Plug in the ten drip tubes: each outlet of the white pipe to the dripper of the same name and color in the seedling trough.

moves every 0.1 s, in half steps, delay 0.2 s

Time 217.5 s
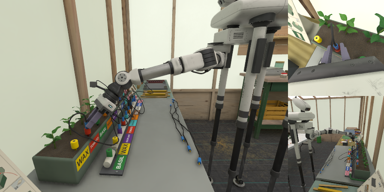C516 R439566374437569464449498586027e564507409

R549444516509522484500
R552446513509528479500
R554452512509530478500
R556456513508532476500
R561462514508532476500
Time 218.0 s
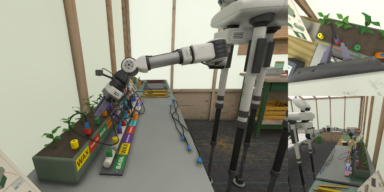C516 R449554377440576475461499592031e573500404

R563470515508532476500e527482492
R567476513505532474500
R568480515504532475500
R570486517502532476500
R572492516501532474500
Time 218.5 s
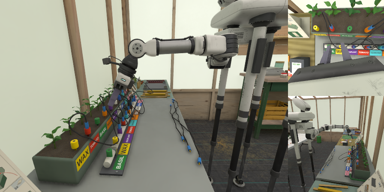C516 R467545381454589496490499600031e582495401

R572494516499532475500e520482497
R570496517497532475500e521478499
R572500516495532476500e525480497
R573504518495532476500e522484496
R572506516495532476500e525484497
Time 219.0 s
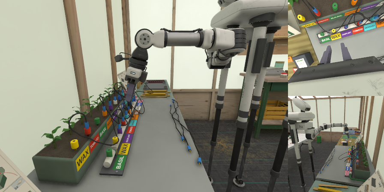C516 R483543385472596505516500599031e587491400

R570508517493532477500
R570510517492530478500
R568512517490530478500
R568514515488532479500e524478502
R566520516488532479500
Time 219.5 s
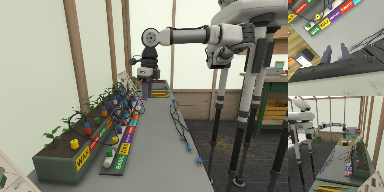C516 R501545390493600504543500590031e594487399

R566522516486532480500e528496496
R564526517485530482500e528514490
R561530516485530482500
R559536514483532483500
R556540513483532483500
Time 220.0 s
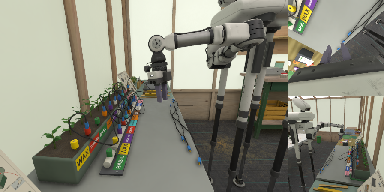C516 R518550394510599491566500575031e601486398

R554546512482532485500
R549550512481530488500e513492501
R543554512481530488500
R538556509481532488500
R531562510479532491500
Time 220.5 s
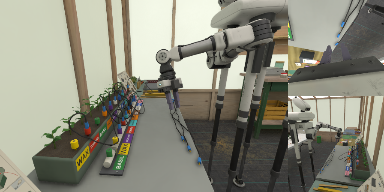C516 R533561398518594471584500554031e607485398

R527564509478532493500
R522566507478532493500
R517568506478532493516e471518498
R512570504477530496500e465524498
R510568503478530498500
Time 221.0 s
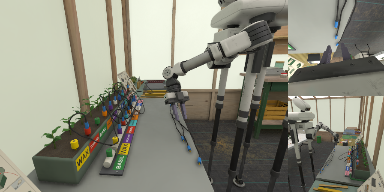C516 R541577400515585449596501528031e605488397

R505560502480528499500
R503548503485522499500
R501534502489514500500
R500520500494508500500
R500508500
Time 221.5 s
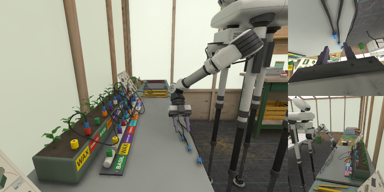C516 R543594400501573431600500502047e596497396

R502502499500502500500
hold
R500500500
hold
hold
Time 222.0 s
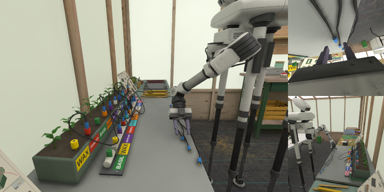C516 R543596400499571430600501499047e596497396

R501508502497498499475
R501514502497496499500
R499514503500496500500
R500508500
R500510500
R500512500
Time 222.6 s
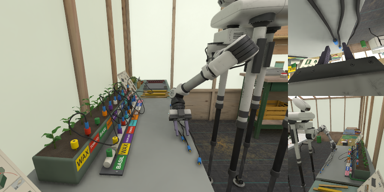C516 R543598400501571429600500501033e594500396

R494510500
R487504500
R485500499
R485500499
R491502499
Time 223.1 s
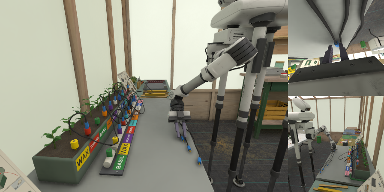C516 R542600400501571430600500502022e593502396

hold
R500502500
hold
R500502500
hold
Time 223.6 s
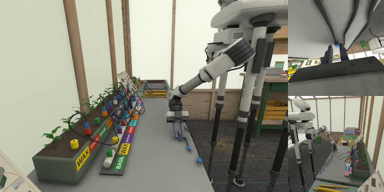C516 R540600400501571430600500502022e591502397

hold
hold
R501502502
R501506504
R501508504
R501510502
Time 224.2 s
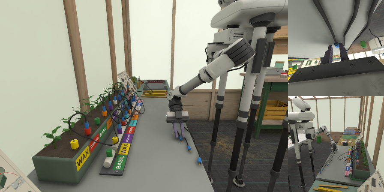C516 R540601401501571430600500502022e591502397

hold
hold
hold
R499504498500500500479
hold
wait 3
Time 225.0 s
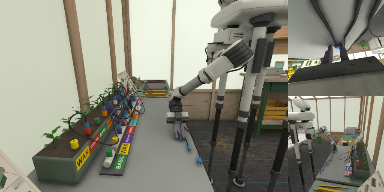C516 R540602401501571429600500502022e591504397

hold
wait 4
R497486497504496500500
R494466496511490500500
R490446491520484501500
R484440487526478501500
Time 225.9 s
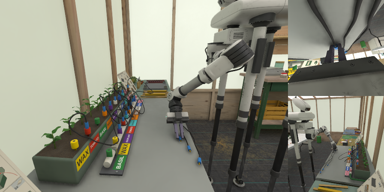C516 R540600401502572431600500504013e592501396

R474438482529474504500e536462499
R466444478529474504500e528470500
R460448474530474506500
R457454471531474508500
R454458468529474510500
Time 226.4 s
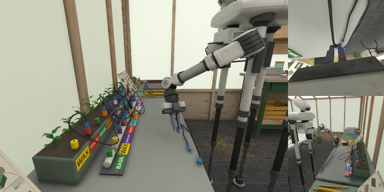C516 R535587397511585448598500522013e600494396

R449464468528474511500
R447468466528474511500
R444472465526474514500
R444474465527474515500
R442478466525474516500e477522500
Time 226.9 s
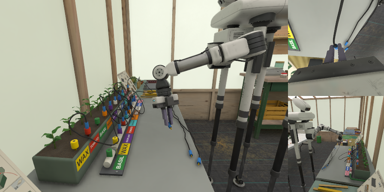C516 R521575389511597478589500545013e600497395

R441482467525474516500e471522502
R439484467524474519500
R437486468522472519500
R436488466521472522500
R437492468521474522500
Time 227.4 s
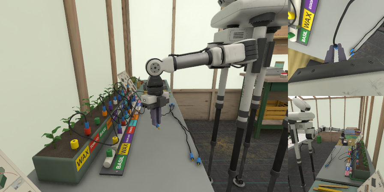C516 R507570381500600501578500563013e595503396

R437494468520474525500
R433496469518474525500e469528509
R434498471518474525500e466524511
R432502472516474526500e464526511
R433504474516474526500e469528514
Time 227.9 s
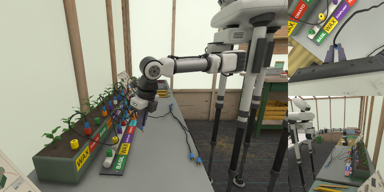C516 R489567371475595518559500581013e584512398

R431510476514474527500
R431512476513472529500
R434522482511472530500
R437526485509474531500
R448532492508478527500
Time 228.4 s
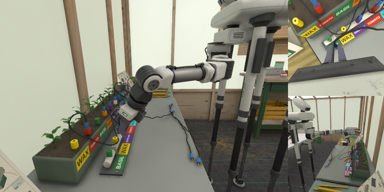C516 R474569365452585521540500591013e577519401

R462532495506482521500
R478526499503488514500
R489516500502492510500
hold
R500502500
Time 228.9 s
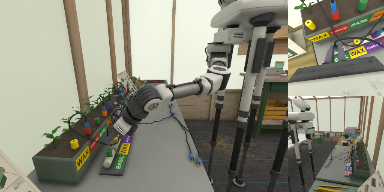C516 R462576362432571516523500597013e577530403

hold
hold
hold
hold
hold
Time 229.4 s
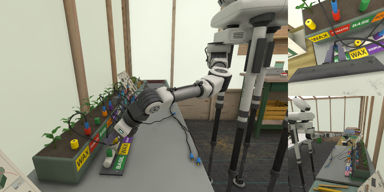C516 R462577362430570515522500598013e578531403

hold
R500510500501500502500
R502518499502500506500
R502520499
R500516500
R499512503
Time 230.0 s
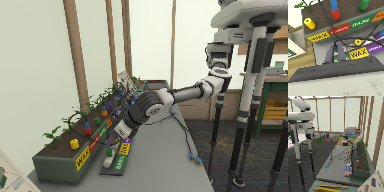C516 R462579362429569516522500598013e578532403

R501512502e497500499
R500516500e496498501
R500522500500500496500
R500528500
R499532503500500494500
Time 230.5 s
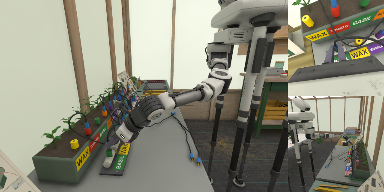C516 R462581362428568516522500598013e578533403

R499536503498500494500
R499542503
R499546503499500492500
R499548503
R499542503
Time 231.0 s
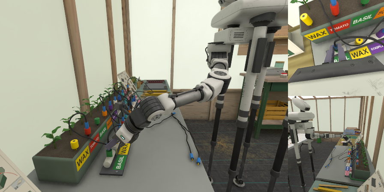C516 R462582362428568515521501598013e578534403

hold
hold
R501530502500500494500
R501518502500500496500
R501506502501500497500
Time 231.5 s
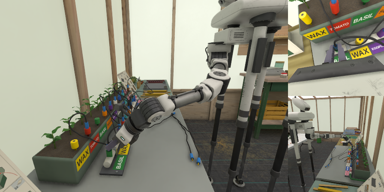C516 R462583362429568515521500598013e577534404

R498498501502500499500
R498496501
hold
hold
R500498500501500502513
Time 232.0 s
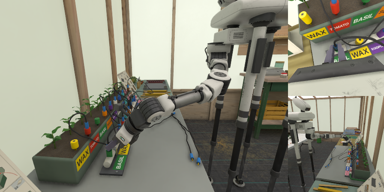C516 R462583362429569516521499598013e578534403

R500500500
hold
R501500502500500500500
hold
R500502500
hold
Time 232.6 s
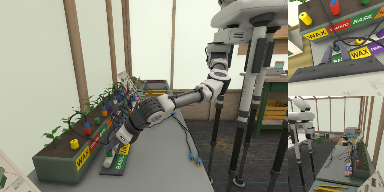C516 R462583363429568516521499598026e578534403

R500502500
hold
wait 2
R514482497499502498504
R530464493499502496500
R539446490494502485500e525450476
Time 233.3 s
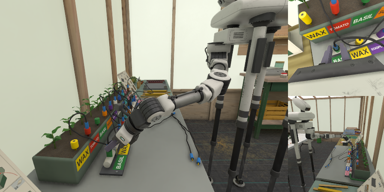C516 R462583362429568516521499598026e578534403

R540438492492506473500
R536434493491508465500
R536440493490510463500
R537440495490512461500
R539440496488512462500
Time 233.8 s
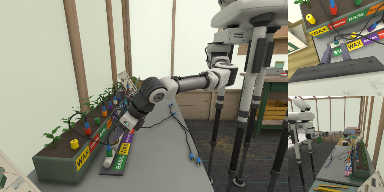C516 R471569361444582515526500597030e579519400

R542438497487514464500
R546442498487516464500
R552446498487516464500e477444519
R555452499486518467500
R563458498484520470500
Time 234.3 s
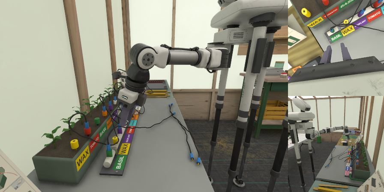C516 R481555360472595511537500593030e572506404

R568466500484520470500
R573476501482522470500
R575484500483524472500e546464487
R578492498484524474500e555464486
R579496500483526477500
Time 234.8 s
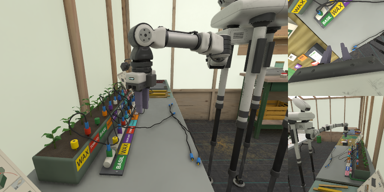C516 R499545361502600497554501584030e579494403

R577504501481528477500
R575510502482528479500
R573518502482528481500e563474491
R571524501483530483500e564476493
R568530500482532485500e564478495
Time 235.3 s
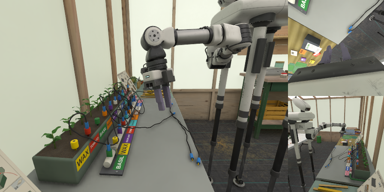C516 R517545361518596480571501570030e592488400

R565538502482534487500e567498490
R558544502483534489500e566516488
R552550502484534491500e562520490
R546554502485534493500e554512495
R541556502483536494500e546506498
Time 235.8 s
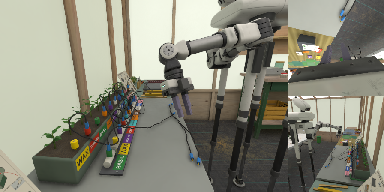C516 R534554361521588459588501547030e609485398

R534560500483536496500e544510498
R528564500486536497500e542514497
R522566501489538498500
R520564501489538500500
R516564503489538500500
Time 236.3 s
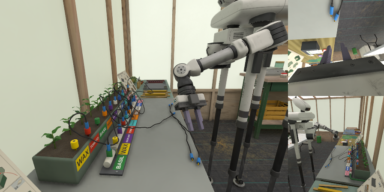C516 R545571361508579440599500514030e623489396

R511564502490538502516
R507564502490538502500
R504562500493538503500
R501554504494534502500
R501542502494528502500
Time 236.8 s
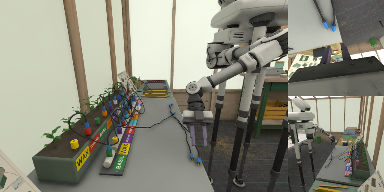C516 R548586361488574433599501484030e631495396

R501528502496520501500
R502518499498512501500
hold
hold
hold
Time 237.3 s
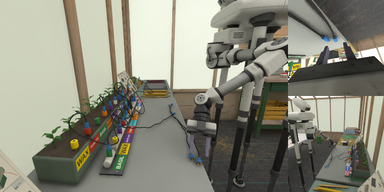C516 R549595362473570434593500462046e636501396

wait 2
R502504499500500500471
R504506499
R504506499
R502504499
hold
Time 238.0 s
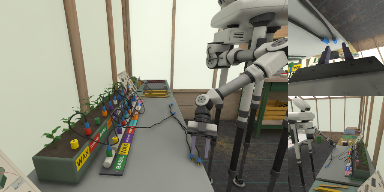C516 R549597361473570435592500462031e637502396

R500504500
R498512501
R498522501
R500524500
R501522502503500501500
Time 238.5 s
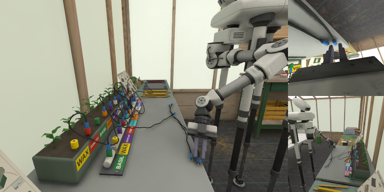C516 R549599361473570434592500462017e636504396

R501514502
R500506500500500500500
R500504500500500500483
hold
hold
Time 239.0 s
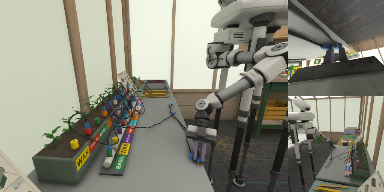C516 R549602362472570435592501462017e636506396

hold
hold
hold
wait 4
R496484506504496499500
R494460513507490497500
